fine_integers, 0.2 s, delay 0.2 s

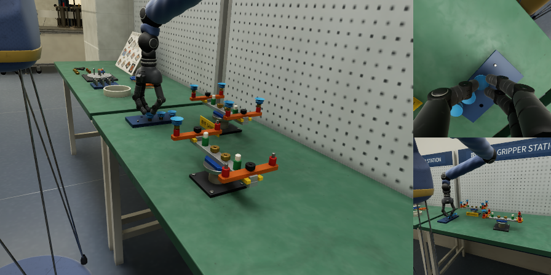R 542 107 64, 1 0 -100, -64 77 -1, 11, tips 0 -18 176, 15 16 178, -15 15 179. Base. Camera 152 -1046 446, 46 80 -38, 88 -48 6
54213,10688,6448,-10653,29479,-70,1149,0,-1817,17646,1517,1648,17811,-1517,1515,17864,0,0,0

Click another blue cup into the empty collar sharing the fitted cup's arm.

54208,10634,6883,-10654,29489,-81,0,0,-1025,17346,1517,1197,17626,-1517,966,17623,2,-4,2
